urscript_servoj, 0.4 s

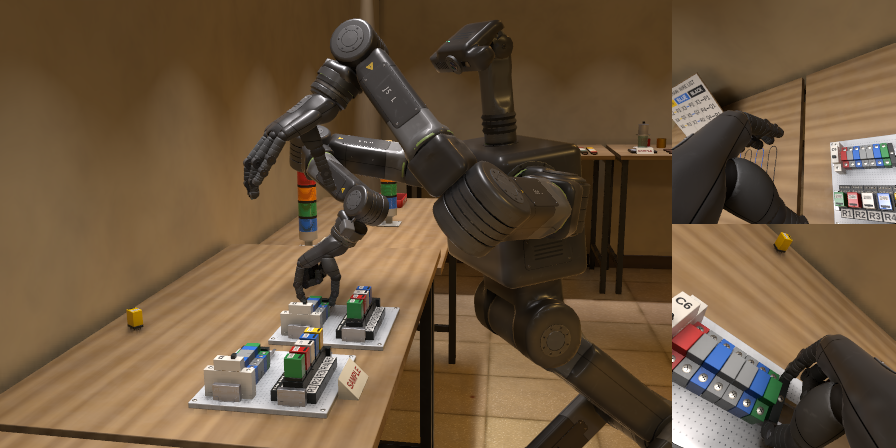R joints 108 33 -111 138 58 -98 134, 375 -131 43, 0 1 -100, 89 -46 0, 28, tips 15 16 124, 15 73 125, 6 44 63, -10 42 56, -22 41 51. L joints 104 45 -50 103 73 -111 48, 486 233 337, 0 0 -100, -100 0 0, 96, tips 15 12 123, 21 -106 124, 4 -106 125, -13 -107 122, -28 -104 102. Torso joints 224. Base. Camera 689 1307 502, -24 -95 -20, -97 25 -3
servoj([1.8821, 0.5688, -1.9444, 2.4033, 1.0096, -1.7033, 2.3357]) # right
rq_move(181) # right
set_thumb([0.015, 0.016, 0.124]) # right
set_index([0.015, 0.073, 0.125]) # right
set_middle([0.006, 0.044, 0.063]) # right
set_ring([-0.010, 0.042, 0.056]) # right
set_little([-0.022, 0.041, 0.051]) # right
servoj([1.8184, 0.7877, -0.8773, 1.7967, 1.2804, -1.9420, 0.8327]) # left
rq_move(0) # left
set_thumb([0.015, 0.012, 0.123]) # left
set_index([0.021, -0.106, 0.124]) # left
set_middle([0.004, -0.106, 0.125]) # left
set_ring([-0.013, -0.107, 0.122]) # left
set_little([-0.028, -0.104, 0.102]) # left
set_torso([0.224])
set_base([0.000, 0.000, 0.0000])

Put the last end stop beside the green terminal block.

servoj([1.8818, 0.5686, -1.9440, 2.4035, 1.0113, -1.7029, 2.3358]) # right
rq_move(175) # right
set_thumb([0.015, 0.015, 0.124]) # right
set_index([0.016, 0.075, 0.126]) # right
set_little([-0.021, 0.041, 0.052]) # right
set_base([0.000, 0.000, -0.0001])
